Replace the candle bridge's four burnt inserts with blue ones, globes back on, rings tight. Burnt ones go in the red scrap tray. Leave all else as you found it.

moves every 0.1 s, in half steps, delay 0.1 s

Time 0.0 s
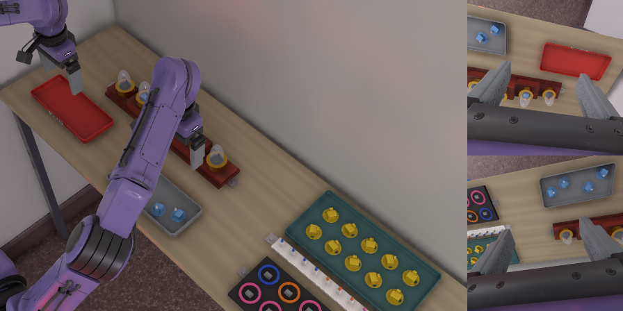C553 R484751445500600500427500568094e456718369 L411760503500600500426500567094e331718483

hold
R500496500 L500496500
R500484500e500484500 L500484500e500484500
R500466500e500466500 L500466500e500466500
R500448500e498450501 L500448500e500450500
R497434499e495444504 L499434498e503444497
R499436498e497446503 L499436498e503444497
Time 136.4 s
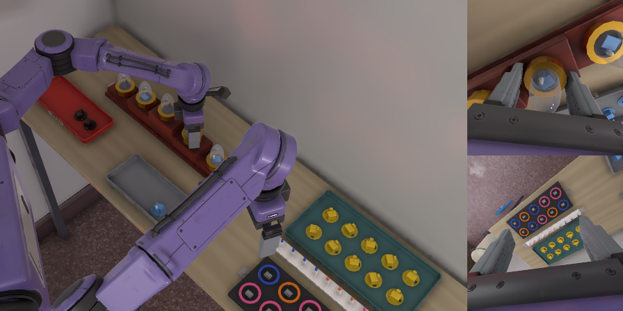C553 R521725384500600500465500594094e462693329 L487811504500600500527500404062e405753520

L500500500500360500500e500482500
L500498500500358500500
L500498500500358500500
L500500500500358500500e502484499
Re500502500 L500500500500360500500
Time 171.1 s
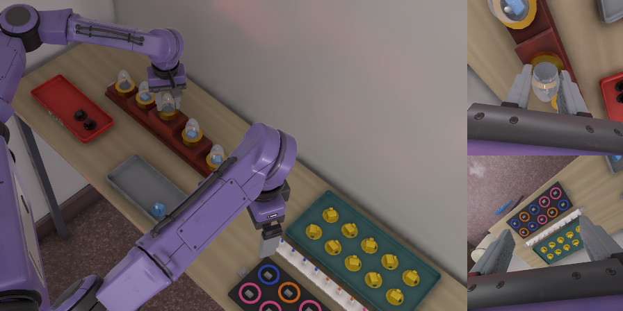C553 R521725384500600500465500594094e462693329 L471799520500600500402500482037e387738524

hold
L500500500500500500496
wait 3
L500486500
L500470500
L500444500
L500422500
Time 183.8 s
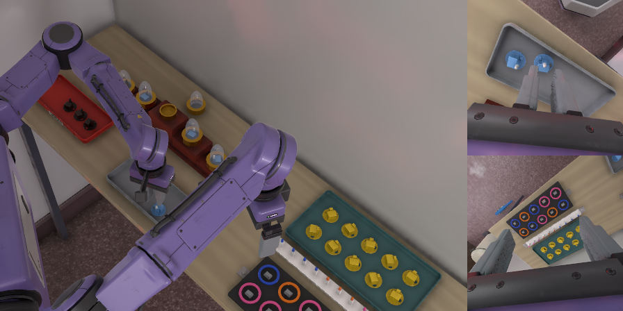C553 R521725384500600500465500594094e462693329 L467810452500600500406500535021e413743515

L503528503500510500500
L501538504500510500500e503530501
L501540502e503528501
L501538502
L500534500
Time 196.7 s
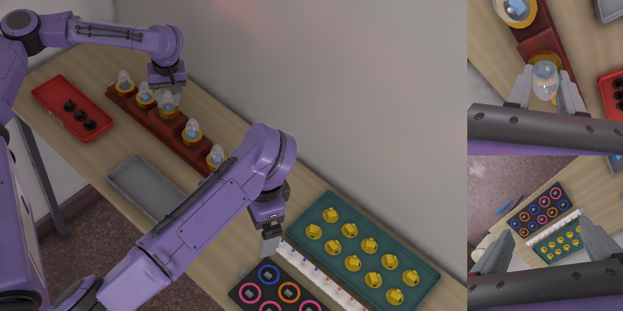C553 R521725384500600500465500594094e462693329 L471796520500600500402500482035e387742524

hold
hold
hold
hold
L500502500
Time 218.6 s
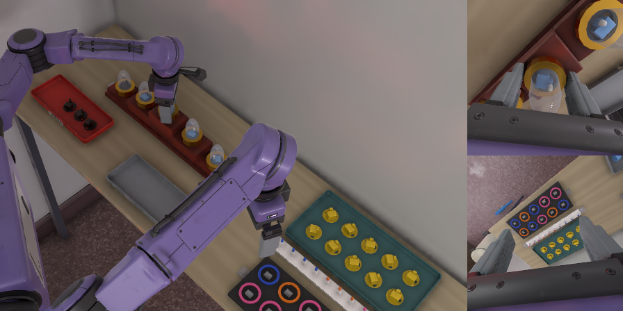C553 R521725384500600500465500594094e462693330 L471805520500600500488500401065e387757524

hold
L500488500
L500470500
L498444501500498500500e500490500
L495420504
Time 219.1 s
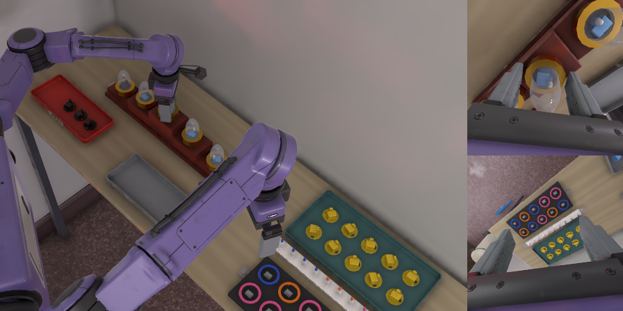C553 R521725384500600500465500594094e462693330 L471802520500600500487500401062e388756525

L482410515500494500500
L462412536500490500500
L438430559500482500500
L416454577500478500500
L405480587500476500500
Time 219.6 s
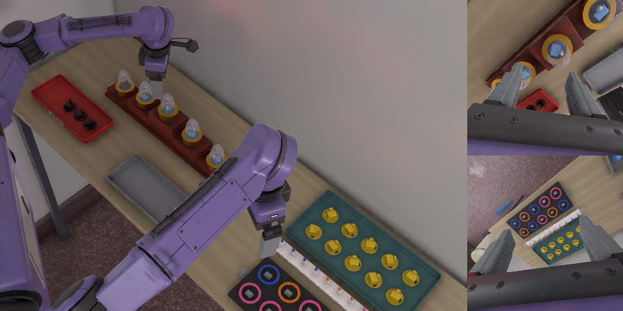C553 R522726384500600500465500594094e462693329 L464785526500600500495500400062e384751525

L399506593500476500500
L402530590500476500500
L409556586501476502500
L421580573501476502500
L440602558501478502500
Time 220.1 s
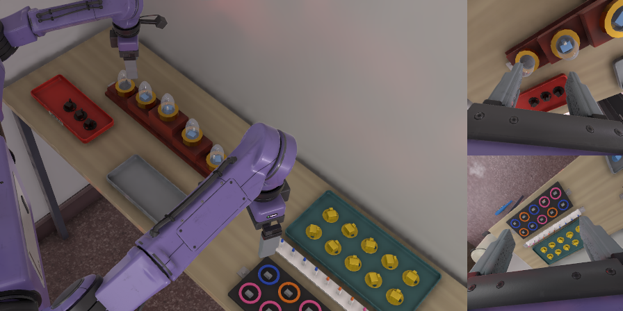C553 R521725384500600500465500594094e462693329 L444790545500600500513500401062e365750525

L458610539500482500500
L477608520500488500500
L490594508
L498578501
L500554500
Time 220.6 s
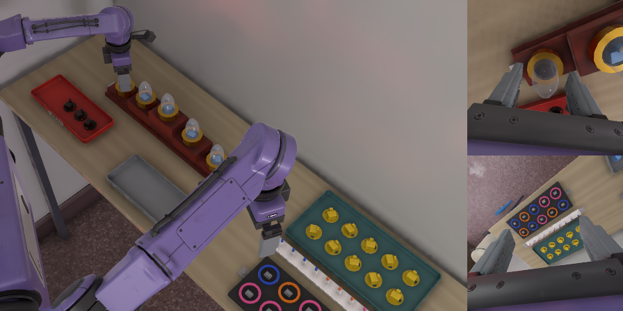C553 R521725385500600500465500594094e462693329 L437812552500600499523499403062e358751523

hold
L500510500
hold
hold
L500498500502500499460
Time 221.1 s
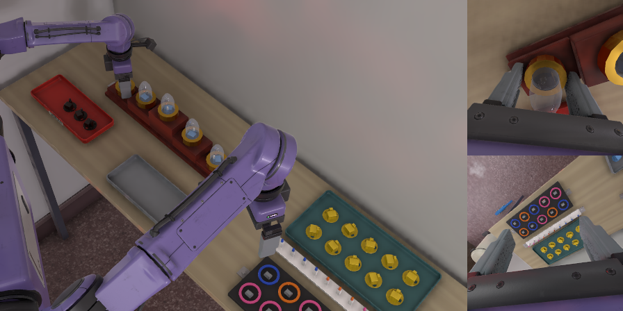C553 R521725384500600500465500594094e462693329 L437817552500600500523500403062e358752523

L502498499500500500460
L502500499500500500490
L502500499500500500490
L502498499500494500490
L502498499500470500500
L502498499500438500500
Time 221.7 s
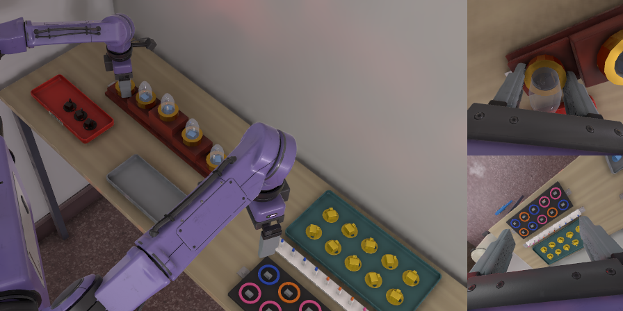C553 R521725384500600500465500594094e462693330 L437817552500600500523500403054e359752523

L502498499502402499500
L502498499502376499500
L500498500502362499500
L500498500500358500500
L500498500500358500500
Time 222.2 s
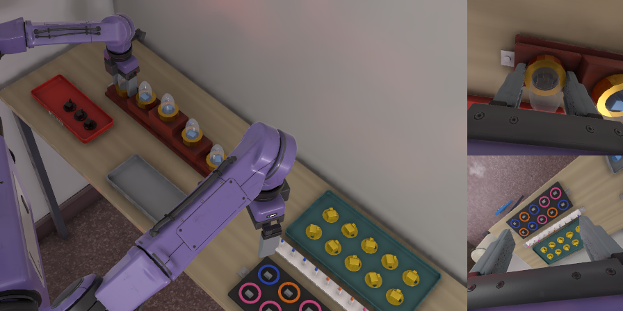C553 R521725385500600500465500594094e462693330 L437817552500600500579500439054e358752523

L501498502502358499500
L501498502502358499500
L501498502500360500500
L500498500500360500500
L500500500502360499500
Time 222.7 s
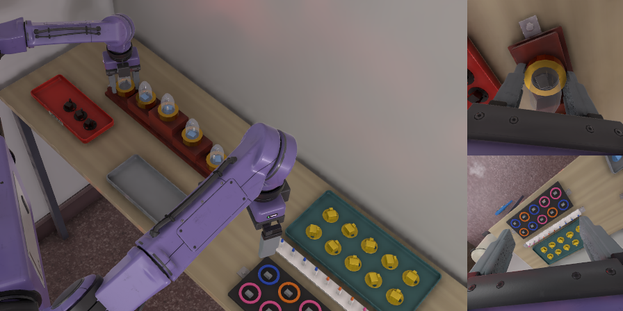C553 R521725384500600500465500594094e462693329 L437817552500600500593500537054e359752523

L500500500500358500500
L500500500500358500500
L500500500500358500500
L500500500500358500500
L500500500500360500500
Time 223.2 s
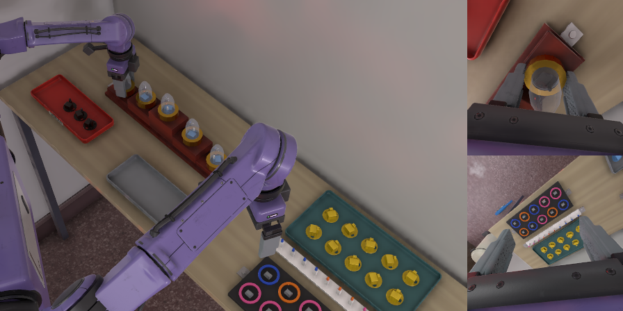C553 R521725384500600500465500594094e462693329 L437817552500600500515500599054e359752523

L500500500500360500500
L500500500500360500500
L499500498500358500500
L499500498500358500500
L499500498500358500500
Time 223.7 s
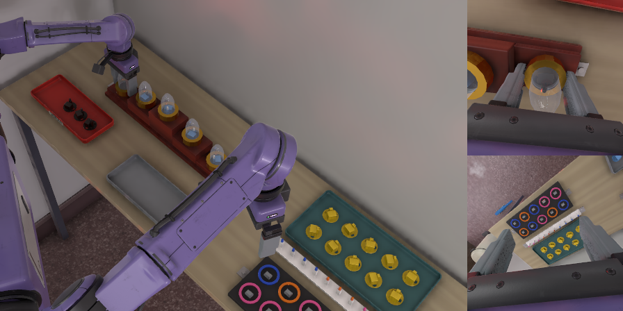C553 R521725384500600500465500594094e462693330 L437817552500600500423500564054e359752523

L499500498500358500500
L499500498500362500500
L499500498500376500500
L499500498500396500500
L499500498500432500500
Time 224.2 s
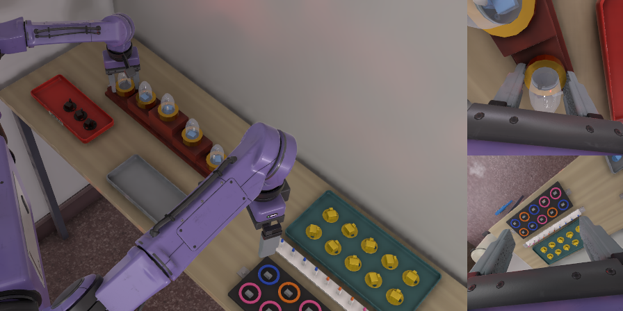C553 R521725385500600500465500594094e462693330 L437817552500600500405500468054e359752523

hold
L501500497500488500500
hold
hold
hold
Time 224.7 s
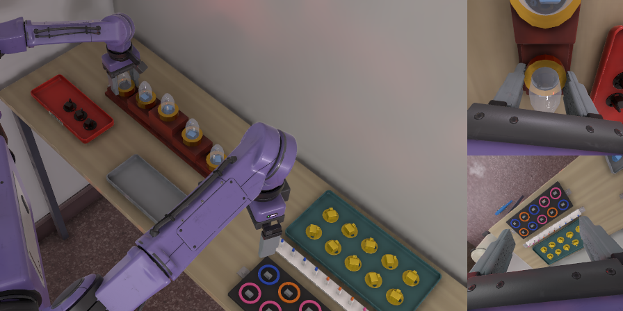C553 R521725385500600500465500594094e462693329 L437817552500600500419500441054e358752523

L501500497500502500510
L501500497500502500507
L500500500
hold
L499500503500516500500
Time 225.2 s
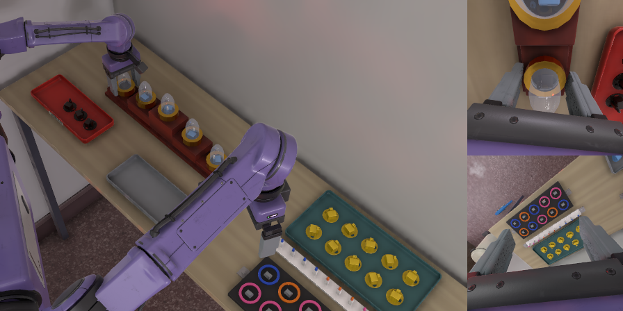C553 R521725384500600500465500594094e462693329 L437817552500600500419500441061e359752523

L500500500500544500500
L500500500500580500500
L500498500500610500500
L500498500500630500500
L500498500500638500500
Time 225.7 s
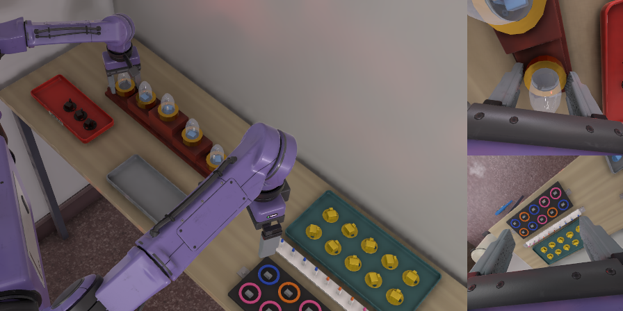C553 R521725384500600500465500594094e462693329 L437817552500600500403500476061e359752523

L500500500500640500500
L500500500500640500500
L500500500500640500500
L500500500500642500500
L500500500501642502500
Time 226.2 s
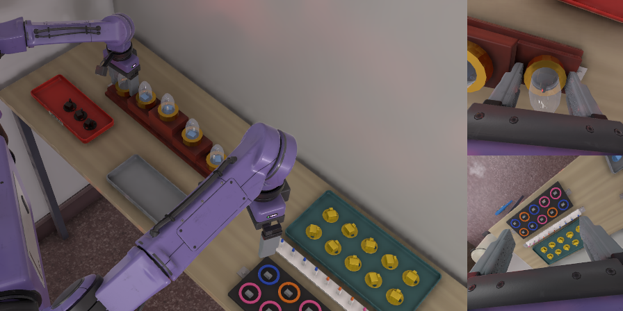C553 R521725384500600500465500594094e462693329 L437817552500600500429500570061e358752523

L499500498501642502500
L499500498500640500500
L500500500500640500500
L500500500500640500500
L500500500500642500500
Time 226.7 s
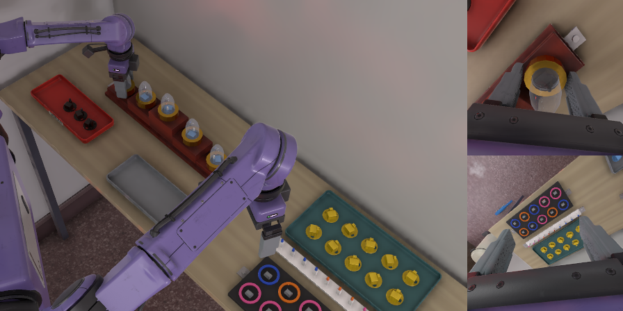C553 R521725384500600500465500594094e462693329 L437817552500600500524500597061e358752523

L500500500500642500500
L500500500500642500500
L500498500500640500500
L500498500500640500500
L500500500500640500500
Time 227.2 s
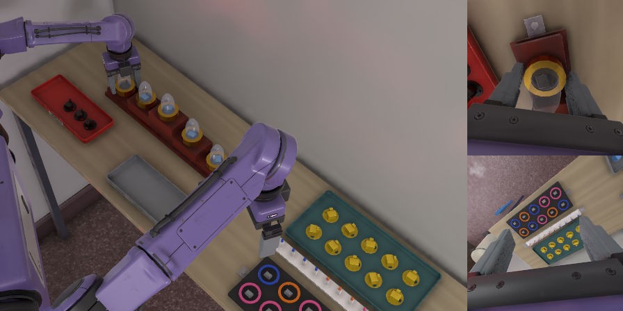C553 R521725384500600500465500594094e462693329 L437817552500600500596500528061e359752523

L500500500500642500500
L500500500500642500500
L500498500500642500500
L499500498500632500500
L499500498500616500500
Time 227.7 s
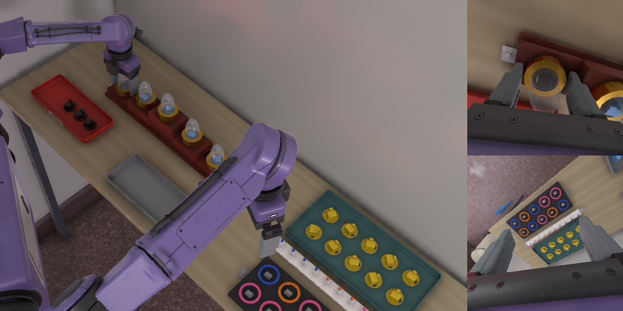C553 R521725384500600500465500594094e462693329 L437817552500600500573500432061e359752523

L500500500500586500500
L500500500500550500500
hold
hold
L500500500500500500460
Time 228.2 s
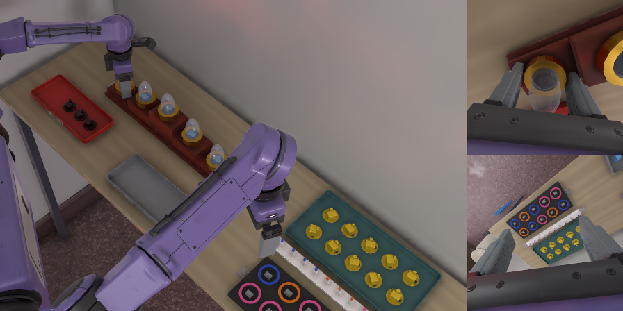C553 R521725384500600500465500594094e462693329 L437817552500600500523500403061e359752523

L500498500500500500460
L500498500500500500460
L500498500500500500490
L500498500500484500490
L500498500500454500490
L500498500500420500500
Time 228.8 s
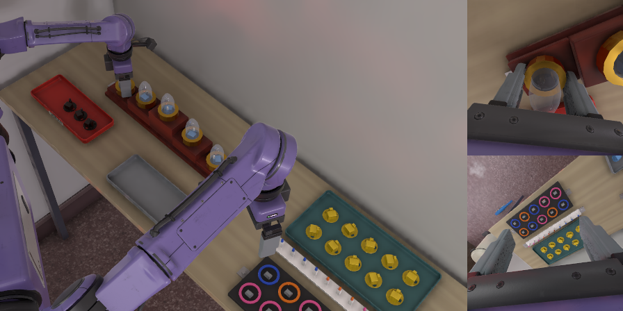C553 R521725384500600500465500594094e462693329 L437817552500600500525500403054e359752523

L500498500500390500500
L500498500502372499500
L500498500502362499500
L500498500502358499500
L500498500502358499500
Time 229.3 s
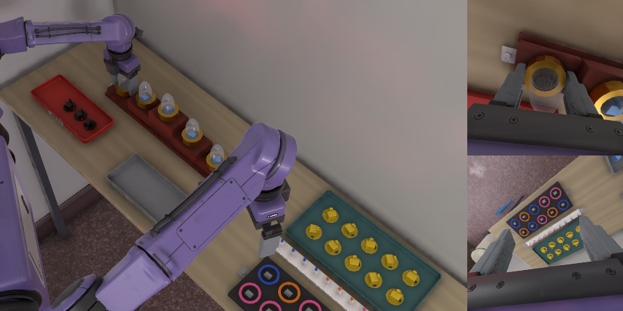C553 R521725385500600500465500594094e462693329 L437817552500600500585500447054e359752523

L500498500502358499500
L500498500502360499500
L500498500502360499500
L500498500502360499500
L500498500502358499500
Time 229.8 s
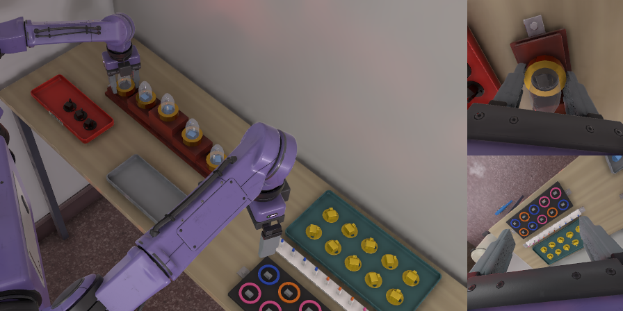C553 R521725385500600500465500594094e462693329 L437816552500600499589500546054e359752523

L500498500502358499500
L500500500502358499500
L500500500502360499500
L500500500502360499500
L500500500502358499500
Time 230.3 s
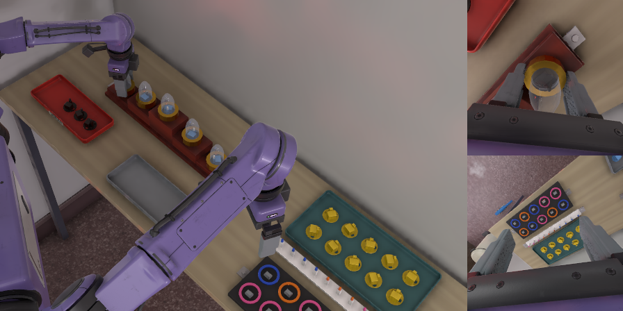C553 R521725384500600500465500594094e462693329 L437816552500600499505501600054e358752523

L500500500500358500500
L500500500500358500500
L500500500500360500500
L500500500500360500500
L500500500500358500500
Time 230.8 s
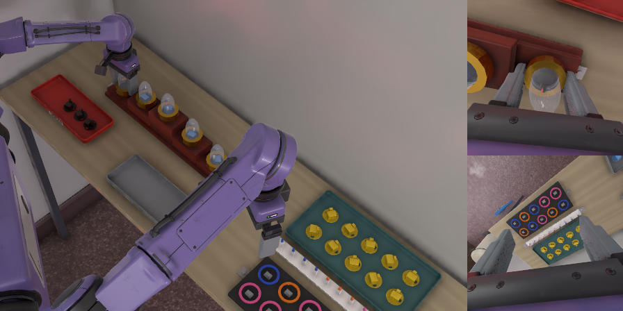C553 R521725384500600500465500594094e462693329 L437816552500600500417500555054e358752523

L500500500500358500500
L500500500500366500500
L500500500500384500500
L500500500500414500500
L500500500500450500500
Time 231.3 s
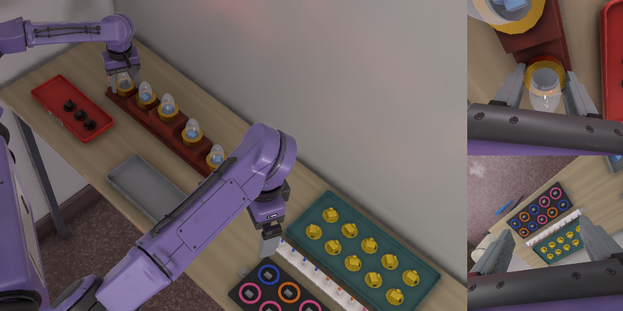C553 R521725384500600500465500594094e462693329 L437816552500600500408500460054e358752523

hold
hold
hold
hold
L500500500500500500510
L500500500500500500507
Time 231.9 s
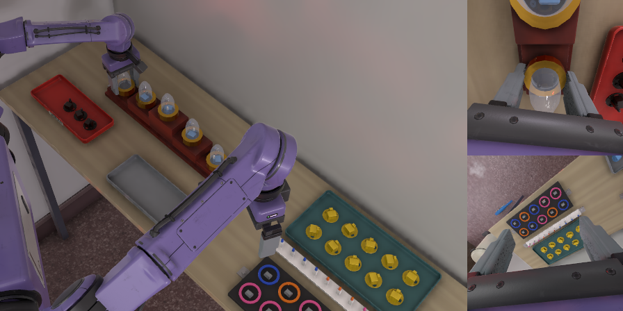C553 R521725384500600500465500594094e462693329 L437816552500600500419500441054e358752523

hold
hold
L500500500500516500500
L500500500500546500500
L500500500500580500500
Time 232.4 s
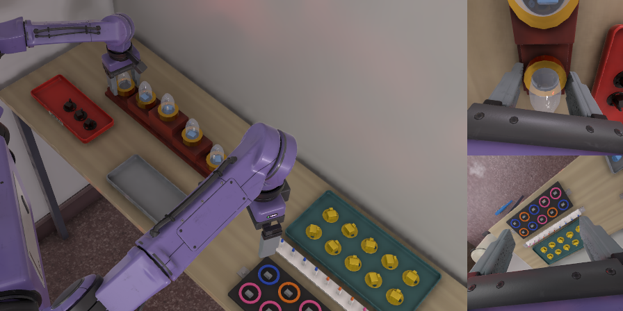C553 R521725384500600500465500594094e462693329 L437816552500600500417500445061e358752523

L500498500500610500500
L500498500500630500500
L499498498501638502500
L499500498501642502500
L500500500501642502500
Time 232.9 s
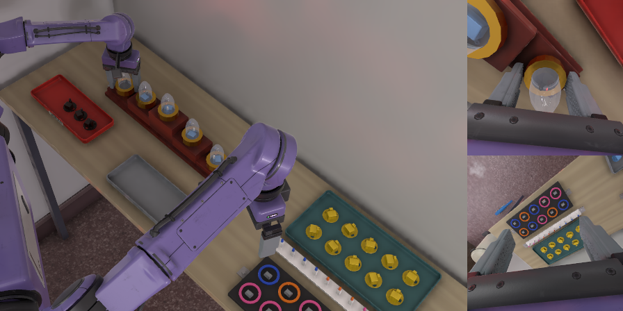C553 R521725384500600500465500594094e462693329 L437816552500600500403500526061e358752523

L500500500500642500500
L500500500500642500500
L500500500500642500500
L500500500500642500500
L500500500501642502500
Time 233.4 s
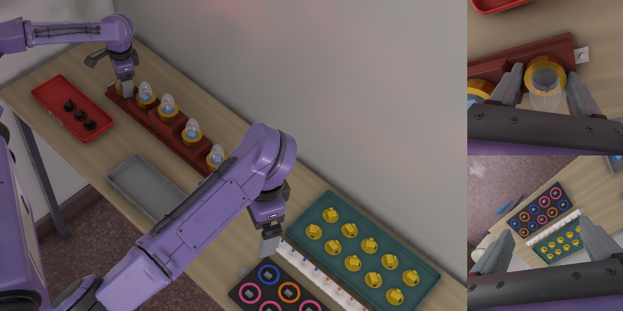C553 R521725384500600500465500594094e462693329 L437816552500600500474500597061e358752523

L500500500501642502500
L500500500501642502500
L500500500500640500500
L500500500500640500500
L500500500500642500500
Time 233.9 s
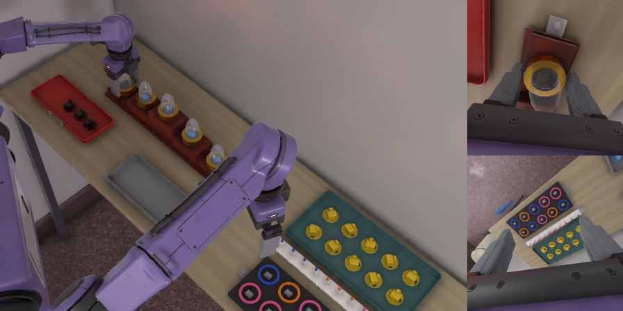C553 R521725384500600500465500594094e462693329 L437816552500600500570500571061e359752523

L500500500500642500500
L500498500500642500500
L500498500500642500500
L499500498500642500500
L499500498500632500500
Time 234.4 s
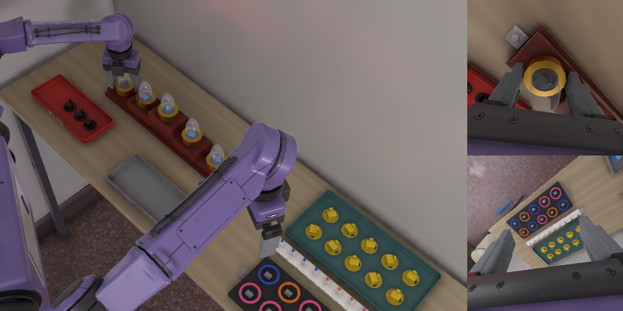C553 R521725384500600500465500594094e462693329 L437816552500600500597500475061e358752523

L499500498500618500500
L500500500500586500500
L500500500500550500500
hold
hold
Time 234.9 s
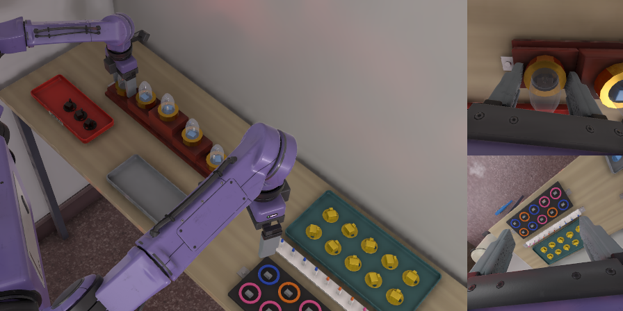C553 R521725384500600500465500594094e462693329 L437816552500600500559500420061e358752523

L500500500500500500460
L500500500500500500460
L500500500500500500460
L500500500500500500490
L500498500500484500490
L500498500500456500490
